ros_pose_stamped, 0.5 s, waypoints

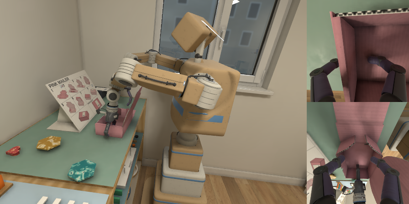R 445 -128 115, 2 40 -92, -100 3 0, 65, tips 0 -41 146, 0 40 146. L 450 102 16, 8 7 -99, -2 -100 -7, 44, tips 0 30 130, 0 -30 131. Base. Camera 181 822 530, 5 -93 -37, -99 -9 8
right_pose: {position: {x: 0.4448, y: -0.1277, z: 0.1153}, orientation: {x: -0.681, y: 0.704, z: 0.141, w: 0.148}}
right_gripper: {position: 0.0651}
right_thumb: {thumb_x: 0.0000, thumb_y: -0.0414, thumb_z: 0.1461}
right_index: {index_x: 0.0000, index_y: 0.0403, index_z: 0.1465}
left_pose: {position: {x: 0.4499, y: 0.1021, z: 0.0164}, orientation: {x: -0.998, y: 0.013, z: -0.042, w: 0.036}}
left_gripper: {position: 0.0437}
left_thumb: {thumb_x: 0.0000, thumb_y: 0.0303, thumb_z: 0.1301}
left_index: {index_x: 0.0000, index_y: -0.0300, index_z: 0.1308}
base: {forward: 0.0000, left: 0.0000, turn_left: 0.000}

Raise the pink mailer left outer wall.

right_pose: {position: {x: 0.4413, y: -0.1643, z: 0.1041}, orientation: {x: -0.692, y: 0.710, z: 0.088, w: 0.092}}
right_gripper: {position: 0.0656}
right_thumb: {thumb_x: 0.0000, thumb_y: -0.0416, thumb_z: 0.1461}
right_index: {index_x: 0.0000, index_y: 0.0411, index_z: 0.1463}
left_pose: {position: {x: 0.4503, y: 0.1022, z: 0.0047}, orientation: {x: -0.998, y: 0.013, z: -0.046, w: 0.036}}
left_gripper: {position: 0.0446}
left_thumb: {thumb_x: 0.0000, thumb_y: 0.0311, thumb_z: 0.1306}
left_index: {index_x: 0.0000, index_y: -0.0301, index_z: 0.1307}
